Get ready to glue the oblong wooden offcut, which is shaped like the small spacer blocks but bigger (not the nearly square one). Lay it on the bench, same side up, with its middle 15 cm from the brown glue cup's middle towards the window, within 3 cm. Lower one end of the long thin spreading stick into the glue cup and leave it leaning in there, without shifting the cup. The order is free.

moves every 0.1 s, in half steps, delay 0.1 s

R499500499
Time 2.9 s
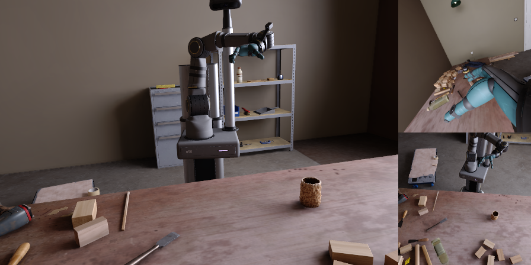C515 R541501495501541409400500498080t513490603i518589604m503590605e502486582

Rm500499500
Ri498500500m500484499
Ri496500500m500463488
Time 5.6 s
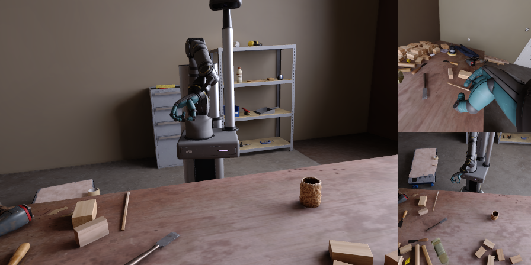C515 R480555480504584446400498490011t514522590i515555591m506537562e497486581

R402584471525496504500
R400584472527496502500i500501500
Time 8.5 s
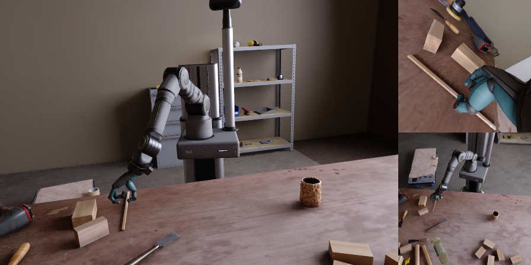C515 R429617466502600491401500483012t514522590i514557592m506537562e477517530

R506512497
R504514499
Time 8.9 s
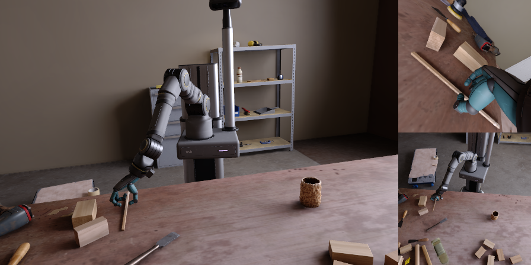C515 R430619465502600491401500483012t514522590i514557592m506537562e477518529

R500514500
R500514500
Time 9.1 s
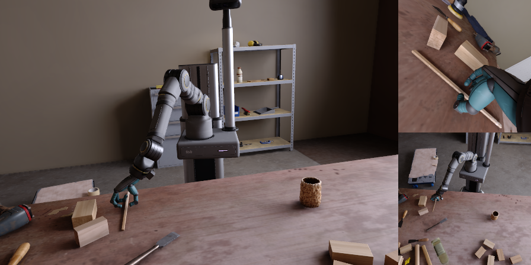C515 R430620465502600491401500483012t514522590i514557592m506537562e477519528

R500514500
R500512500
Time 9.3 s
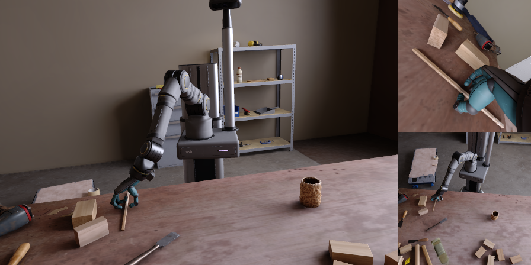C515 R430621465502600491401500483012t514522590i514557592m506537562e477520528

R500512500
R500514500
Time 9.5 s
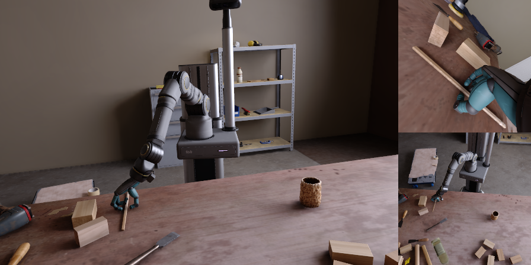C515 R430623465501600491401500483012t514522590i514557591m506537562e477521528

R500500500
hold
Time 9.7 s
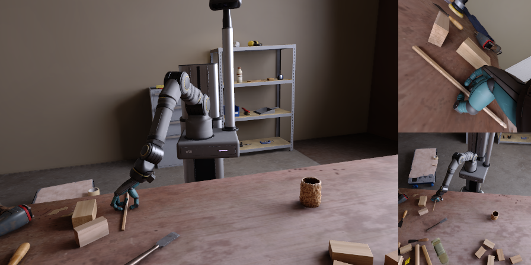C515 R430623465501600491401500483012t514522590i514557591m506537562e477521527

hold
hold
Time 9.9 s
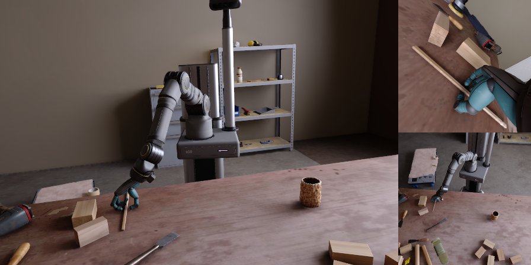C515 R430623465501600491401500483012t514522590i514557591m506537562e477521528

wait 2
Rt500503500i500498500
Rt500505500i500495500
hold
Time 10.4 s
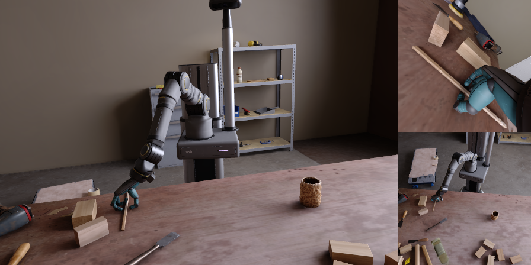C515 R430623465502600491401500483011t514523590i514556591m506537562e477521528

Ri500495500
Ri500495500
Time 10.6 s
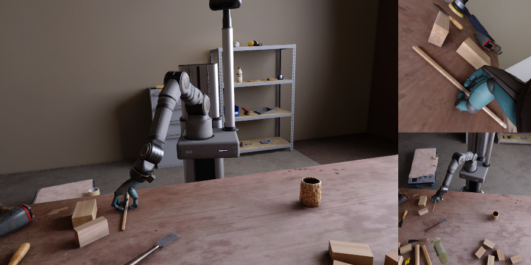C515 R430623465502600491401500483006t514526590i515553591m506537562e477521528

hold
Rt500502500i500495500
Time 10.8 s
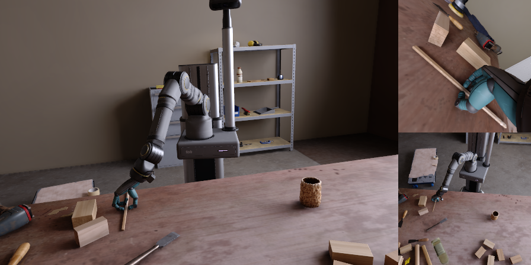C515 R430623465502600491401500483003t514527590i515550591m506537562e477521528

Ri500495500
Rt500502500
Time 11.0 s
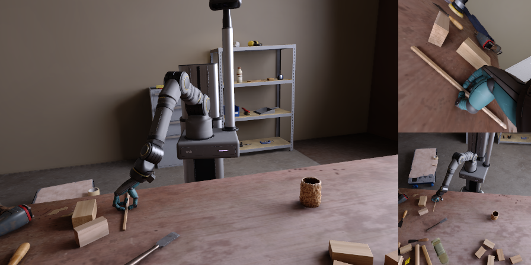C515 R430623465502600491401500483002t514528590i515548591m506537562e477521528

Rt500499500i500500499
Rt501502498i501498498m499500499
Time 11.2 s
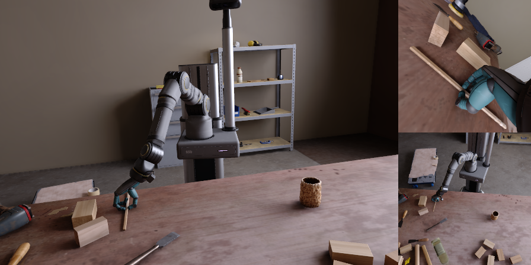C515 R430622465502600491401500483001t514528591i515547592m506537562e477521528

Rt501504497i501496497m500500497
R500498500
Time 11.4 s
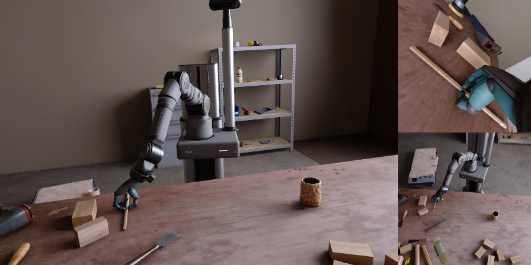C515 R430623466502600491401500483001t515528590i516547591m505537562e477521528

R500490500t500505499i500495499m500500497
R500480500m500500497
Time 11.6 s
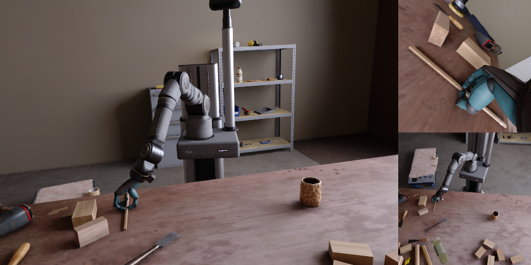C515 R431622466502600491401500483001t515528589i516547591m506537559e477520528

R501462499i501495498
R508446500497500500500t501506498i501494497m500500497
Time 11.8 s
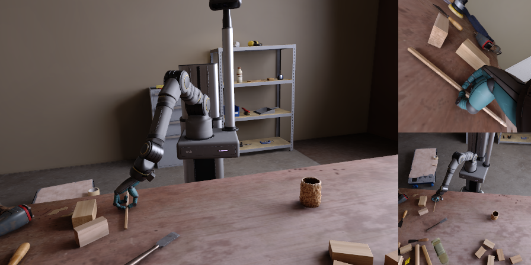C515 R431620465501600491401500483001t514528590i516546592m506537558e477519529

R535436500489498500500
R565434499479496498500
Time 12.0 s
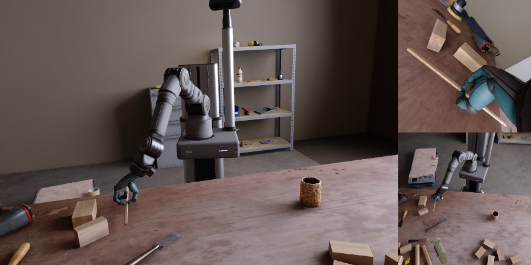C515 R432614465501599489402500483001t514528590i516546592m506537556e478515531

R595438496469496496500m500500498
R612442497465496495500
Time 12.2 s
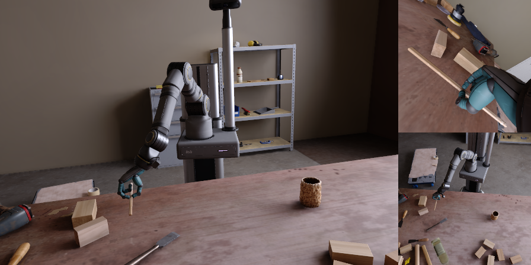C515 R440609465502598481402499481001t514528590i516546592m506537555e483509534

R620446497462496494500
R623448497462494494500m500501498
